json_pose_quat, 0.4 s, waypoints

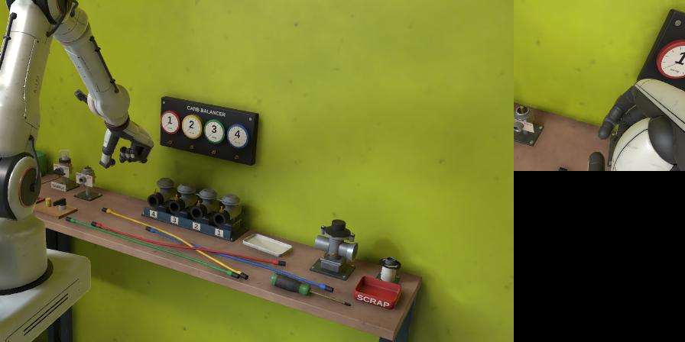R 710 120 166, 12 34 -93, 95 -30 2, 10, tips 24 44 154, 25 89 157, 9 61 105, -14 57 94, -30 55 84. Base. Camera -765 -673 724, 92 23 -32, 27 -96 7
{"arm": {"position": [0.710, 0.120, 0.166], "rotation": [0.103, -0.792, -0.582, -0.154], "gripper": 0.010, "thumb": [0.024, 0.044, 0.154], "index": [0.025, 0.089, 0.157], "middle": [0.009, 0.061, 0.105], "ring": [-0.014, 0.057, 0.094], "little": [-0.030, 0.055, 0.084]}, "base": [0.000, 0.000, 0.000]}

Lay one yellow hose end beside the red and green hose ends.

{"arm": {"position": [0.720, 0.145, 0.026], "rotation": [0.104, -0.824, -0.529, -0.175], "thumb": [0.024, 0.043, 0.154], "index": [0.025, 0.090, 0.157], "middle": [0.009, 0.062, 0.105], "little": [-0.030, 0.055, 0.085]}}
